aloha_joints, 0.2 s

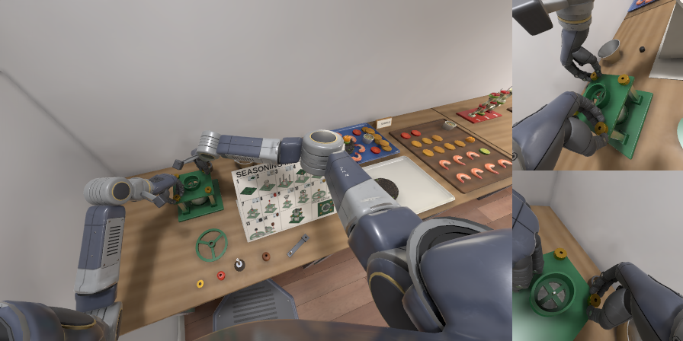R joints -2 76 -91 61 53 -53 45, 577 126 140, 0 0 -100, 87 49 0, 20, tips 15 26 124, 24 60 126, 6 63 125, -10 40 66, -21 39 60. L joints 66 28 -64 109 40 -84 -17, 462 225 138, -1 0 -100, -88 47 1, 18, tips 16 -30 124, 24 -62 125, 6 -62 125, -10 -40 64, -21 -39 58. Torso joints 696. Base. Camera 108 -12 691, 61 -10 -79, -17 -99 0
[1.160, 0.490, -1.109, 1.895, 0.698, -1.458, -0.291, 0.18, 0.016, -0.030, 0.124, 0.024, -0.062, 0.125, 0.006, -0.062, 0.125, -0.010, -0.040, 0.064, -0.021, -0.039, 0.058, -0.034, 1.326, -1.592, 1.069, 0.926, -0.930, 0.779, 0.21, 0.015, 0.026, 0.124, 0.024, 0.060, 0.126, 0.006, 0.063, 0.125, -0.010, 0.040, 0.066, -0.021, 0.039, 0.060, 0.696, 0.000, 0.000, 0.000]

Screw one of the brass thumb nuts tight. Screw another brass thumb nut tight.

[1.121, 0.649, -1.086, 1.724, 1.052, -1.498, -0.692, 0.03, 0.016, -0.043, 0.121, 0.023, -0.057, 0.124, 0.005, -0.056, 0.123, -0.010, -0.040, 0.061, -0.020, -0.040, 0.055, -0.162, 1.293, -1.522, 1.007, 0.703, -1.198, 1.238, 0.03, 0.016, 0.039, 0.121, 0.023, 0.056, 0.124, 0.006, 0.055, 0.123, -0.010, 0.040, 0.063, -0.020, 0.039, 0.057, 0.697, 0.000, 0.000, 0.000]
